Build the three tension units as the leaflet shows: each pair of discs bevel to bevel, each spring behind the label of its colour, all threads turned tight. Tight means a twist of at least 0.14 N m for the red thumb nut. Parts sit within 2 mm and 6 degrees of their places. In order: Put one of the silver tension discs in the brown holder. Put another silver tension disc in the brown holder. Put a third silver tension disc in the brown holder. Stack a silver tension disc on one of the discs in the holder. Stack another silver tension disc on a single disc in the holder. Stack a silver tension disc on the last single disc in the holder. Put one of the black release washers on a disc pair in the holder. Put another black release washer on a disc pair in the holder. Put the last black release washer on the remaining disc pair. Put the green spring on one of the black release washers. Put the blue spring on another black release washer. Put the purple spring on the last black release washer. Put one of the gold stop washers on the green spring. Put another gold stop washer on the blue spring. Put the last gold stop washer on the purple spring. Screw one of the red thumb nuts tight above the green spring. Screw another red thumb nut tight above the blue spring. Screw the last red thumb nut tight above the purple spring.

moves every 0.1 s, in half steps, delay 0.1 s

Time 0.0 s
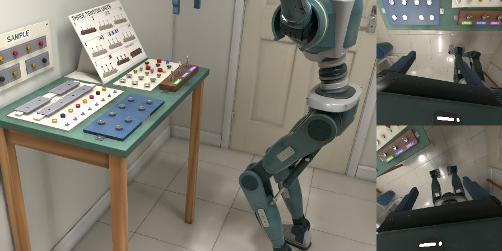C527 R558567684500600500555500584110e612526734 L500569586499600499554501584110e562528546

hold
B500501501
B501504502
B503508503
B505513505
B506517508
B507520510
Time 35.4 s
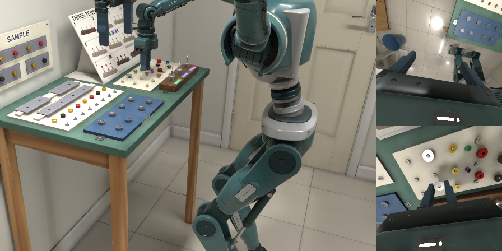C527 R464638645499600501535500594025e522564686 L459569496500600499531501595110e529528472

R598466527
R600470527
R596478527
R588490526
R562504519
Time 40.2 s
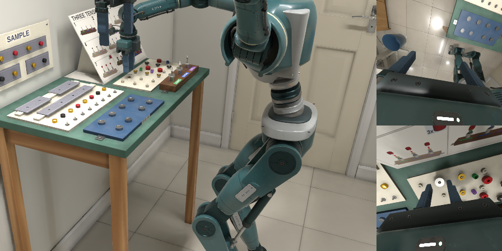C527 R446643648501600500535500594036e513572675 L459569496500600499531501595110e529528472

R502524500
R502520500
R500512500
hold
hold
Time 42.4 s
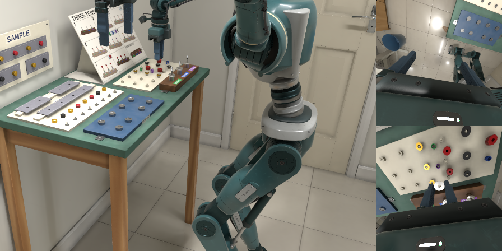C527 R477633662500600500535500594025e536560699 L459569496500600499531501595110e529528472

R598484545e596492547
R592490544
R582496539
R559506529
R534512516
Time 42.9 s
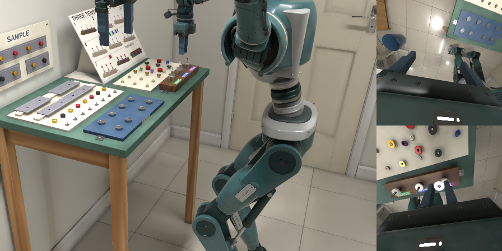C527 R500630673500600500535500594025e561560711 L459569496500600499531501595110e529528472

R515510506
hold
hold
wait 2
R500502500
R500504500
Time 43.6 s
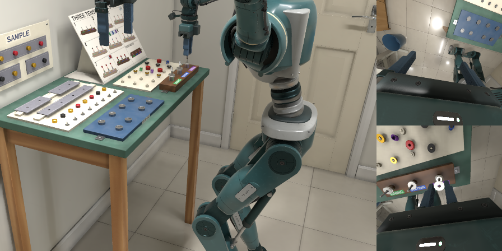C527 R503632674501600500535500594025e566562713 L459569496500600499531501595110e529528472

R500508500
R500514500
R500526500
R500534500
R500534500
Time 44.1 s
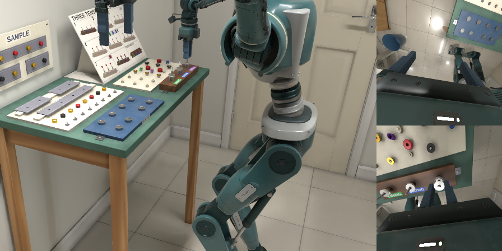C527 R504636674501600500535500594025e565563713 L459569496500600499531501595110e529528472

R500528500
R500516502
R500506500
hold
hold
R500502500500500500511
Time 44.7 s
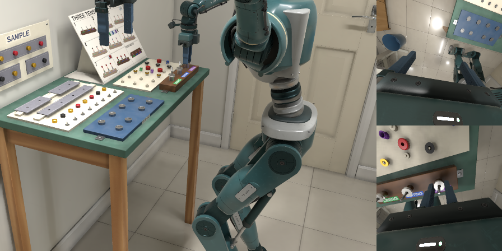C527 R503641674500600500535500594025e564565713 L459569496500600499531501595110e529528472

hold
hold
hold
R500492500
R500480500
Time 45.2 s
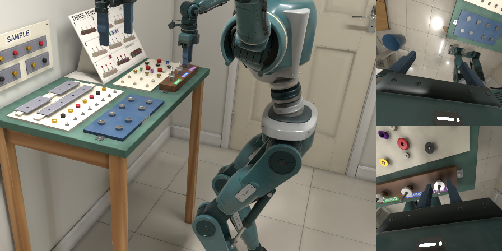C527 R503641674500600500535500594036e564566713 L459569496500600499531501595110e529528472

R494464503500500500495
R483446506e497474494
R460456512
R435492521
R425530524
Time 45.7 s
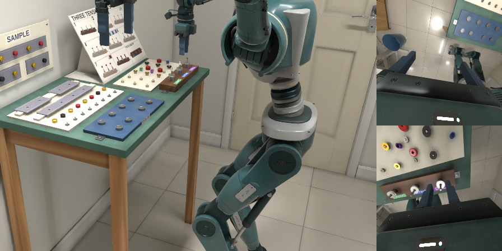C527 R498632676500600500535500594031e563561712 L459569496499600499531501595110e529528472

R431554523
R452554517
R475544509
R490526503
R498512502
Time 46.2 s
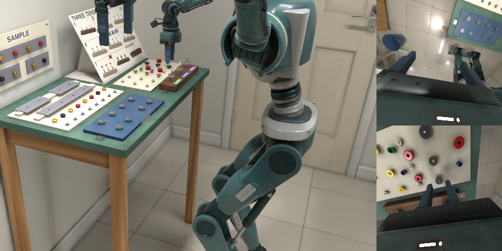C527 R485643680501600500535500594031e550565708 L459569496500600499531501595110e529528472

hold
hold
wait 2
R500510500
R500520500
R502524500
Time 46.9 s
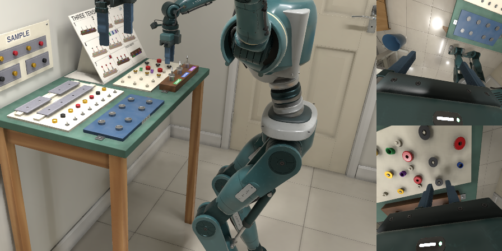C527 R485644681500600500535500594031e550566708 L459569496500600499531501595110e529528472

R500520500
R500512500
hold
hold
R500500500500500500485
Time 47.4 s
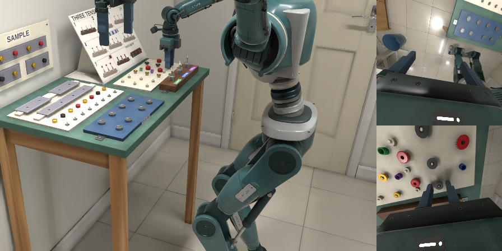C527 R485648681501600500535500594031e549568708 L459569496500600499531501595110e529528472

hold
hold
hold
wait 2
R500488500e500486498
R500474498e502482498
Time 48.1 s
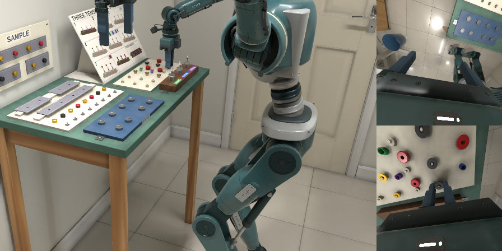C527 R485648681501600500535500594020e549568708 L459569496500600499531501595110e529528472

R502454484
R504442464
R505444438
R507456416
R508466404
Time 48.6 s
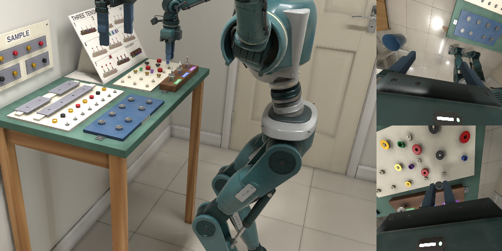C527 R485637674500600500535500594020e549562707 L459569496500600499531501595110e529528472

R509470402e463470472
R509478402
R509488402
R508496406
R507502414
